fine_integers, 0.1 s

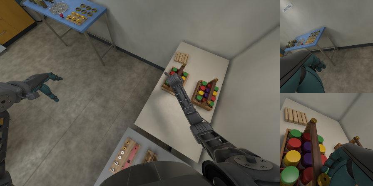R 512 -383 957, -1 1 -100, 29 -96 -1, 29, tips 15 24 124, 23 69 126, 6 67 125, -10 43 56. L 461 364 1290, 0 0 -100, -100 0 0, 96, tips 15 12 123, 21 -106 124, 4 -106 125, -13 -107 122. Base. Camera 213 -9 1722, 33 -6 -94, -18 -98 0
51238,-38260,95726,-31014,-4601,93,2895,1452,2394,12440,2337,6866,12559,579,6713,12471,-1007,4288,5578,46074,36355,129018,22204,-22209,10,9600,1511,1201,12308,2107,-10567,12423,401,-10620,12530,-1250,-10691,12154,0,0,0

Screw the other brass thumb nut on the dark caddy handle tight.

51249,-38266,95726,-29072,-11857,-15,2895,1468,2422,12438,2294,6906,12561,578,6822,12468,-1007,4188,6078,46068,36327,128998,22208,-22211,1,9600,1511,1201,12308,2107,-10567,12423,401,-10620,12530,-1250,-10691,12154,-2,-2,0
